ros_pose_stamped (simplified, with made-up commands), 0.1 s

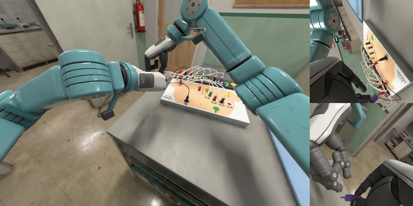R 567 -1 190, -2 2 -100, 1 100 2, 0, tips 15 36 124, 17 58 125, 6 45 63. L 519 6 193, 87 0 -50, 0 100 0, 7, tips 15 -31 124, 16 -64 126, 7 -43 73. Base. Head 0 43. Camera 202 0 390, 73 0 -68, 0 -100 0
right_pose: {position: {x: 0.5667, y: -0.0008, z: 0.1903}, orientation: {x: -0.005, y: -1.000, z: -0.011, w: 0.011}}
right_gripper: {position: 0.0000}
right_thumb: {thumb_x: 0.0155, thumb_y: 0.0363, thumb_z: 0.1243}
right_index: {index_x: 0.0171, index_y: 0.0580, index_z: 0.1255}
right_middle: {middle_x: 0.0065, middle_y: 0.0445, middle_z: 0.0633}
left_pose: {position: {x: 0.5189, y: 0.0061, z: 0.1925}, orientation: {x: 0.000, y: 0.866, z: -0.002, w: 0.500}}
left_gripper: {position: 0.0075}
left_thumb: {thumb_x: 0.0154, thumb_y: -0.0307, thumb_z: 0.1239}
left_index: {index_x: 0.0155, index_y: -0.0636, index_z: 0.1258}
left_middle: {middle_x: 0.0068, middle_y: -0.0428, middle_z: 0.0726}
base: {forward: 0.0000, left: 0.0000, turn_left: 0.000}
head: {pan: 0.001, tilt: 0.751}

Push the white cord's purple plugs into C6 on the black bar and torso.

right_pose: {position: {x: 0.5667, y: -0.0178, z: 0.1875}, orientation: {x: -0.017, y: -1.000, z: -0.007, w: -0.002}}
right_thumb: {thumb_x: 0.0172, thumb_y: 0.0509, thumb_z: 0.1193}
right_index: {index_x: 0.0187, index_y: 0.0441, index_z: 0.1202}
right_middle: {middle_x: 0.0065, middle_y: 0.0445, middle_z: 0.0631}
left_pose: {position: {x: 0.5105, y: 0.0356, z: 0.1979}, orientation: {x: -0.001, y: 0.866, z: -0.002, w: 0.500}}
left_gripper: {position: 0.0079}
left_thumb: {thumb_x: 0.0152, thumb_y: -0.0305, thumb_z: 0.1239}
left_index: {index_x: 0.0154, index_y: -0.0636, index_z: 0.1258}
left_middle: {middle_x: 0.0058, middle_y: -0.0438, middle_z: 0.0742}
head: {pan: 0.003, tilt: 0.749}
